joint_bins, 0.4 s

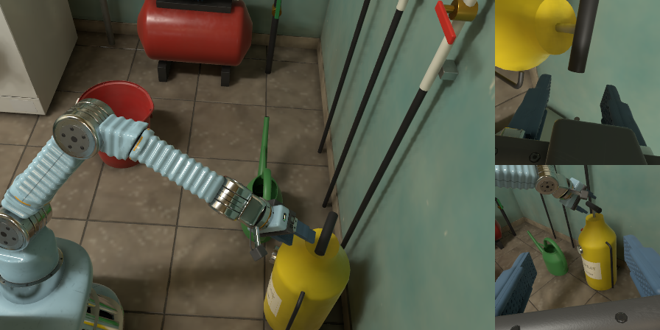R joints -11 -35 -12 140 63 37 81, 364 -152 731, 67 71 -19, 73 -68 1, 94. L joints -10 30 1 86 -56 27 120, 723 176 591, 74 1 -67, 65 -25 72, 56. Torso joints 108. Camera 554 -330 1509, 4 61 -79, 100 3 7

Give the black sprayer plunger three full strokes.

128 128 128 128 128 128 128 255 136 147 129 108 131 125 119 152 128
